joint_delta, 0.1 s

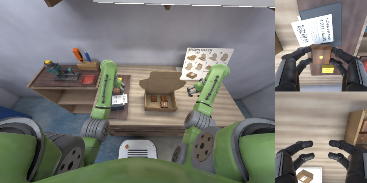R joints 32 -7 78 39 57 -141 -67, 471 -417 124, 4 0 -100, 0 100 0, 37, tips 18 -26 130, 18 26 130, -18 26 131, -18 -26 131. L joints -6 -23 88 51 54 -142 -33, 497 176 132, 10 0 -99, 8 100 1, 50, tips 19 34 146, 18 -33 146, -18 -33 146, -18 33 146. Torso joints 690. Base. Head 0 57. Camera 103 29 725, 54 -2 -84, 0 -100 2

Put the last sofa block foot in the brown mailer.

R500500495503497504497500t500500500i500500500m500500500r500500499 L428507498487489509569485t500484496i500524494m500524494r500475493 T502 B500500500 E500500
